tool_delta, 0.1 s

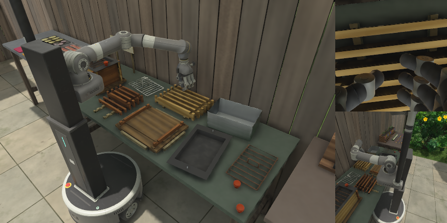R 83 875 1478, 3 100 -4, 62 -5 -78, 21, tips 0 -23 175, 30 21 178, 0 21 178, -30 21 178. Base. Camera 1016, -2 59 80, 100 4 0

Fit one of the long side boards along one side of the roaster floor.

R507501490500501477501t500500500i500500500m500500500r500500500 B500500500
